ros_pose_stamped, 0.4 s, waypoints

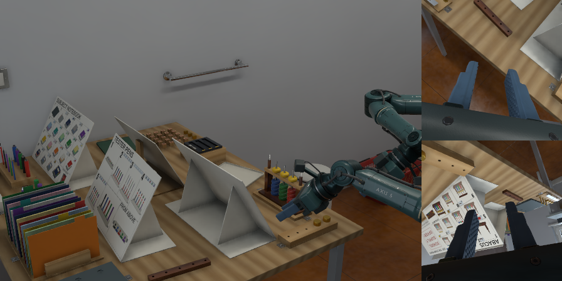R 419 5 251, 70 8 -71, -11 99 0, 35. L 651 243 291, 68 -23 -70, -31 -95 1, 35. Base. Camera 669 1462 994, 13 -91 -38, -99 -14 -1
right_pose: {position: {x: 0.4194, y: 0.0053, z: 0.2510}, orientation: {x: -0.051, y: 0.924, z: 0.021, w: 0.379}}
right_gripper: {position: 0.0345}
left_pose: {position: {x: 0.6506, y: 0.2432, z: 0.2906}, orientation: {x: 0.911, y: -0.143, z: 0.382, w: 0.064}}
left_gripper: {position: 0.0347}
base: {forward: 0.0000, left: 0.0000, turn_left: 0.000}

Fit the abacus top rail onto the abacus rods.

right_pose: {position: {x: 0.4201, y: 0.0056, z: 0.2507}, orientation: {x: -0.051, y: 0.924, z: 0.020, w: 0.379}}
left_pose: {position: {x: 0.6512, y: 0.2433, z: 0.2901}, orientation: {x: 0.911, y: -0.143, z: 0.382, w: 0.065}}
base: {forward: 0.0463, left: 0.0509, turn_left: -0.063}
